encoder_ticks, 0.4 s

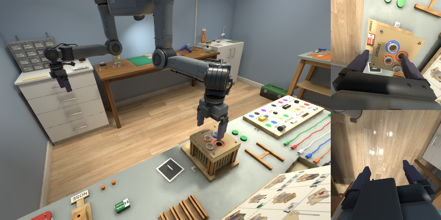R joints -5 -2 12 105 -5 -99 -8, 392 -314 173, 0 0 -100, 0 -100 0, 94. L joints 10 -1 85 94 -66 -100 -34, 202 579 157, 1 0 -100, 27 96 0, 92. Torso joints 654. Base. Camera 664 773 565, -62 -57 -54, -65 76 -5
1986,2026,2189,3240,1993,921,1959,94,2157,2037,3011,3121,1296,909,1658,92,654,0,0,2048

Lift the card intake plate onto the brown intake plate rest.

1987,2026,2189,3240,1993,921,1959,94,2159,2036,3021,3119,1274,907,1614,92,654,0,0,2048
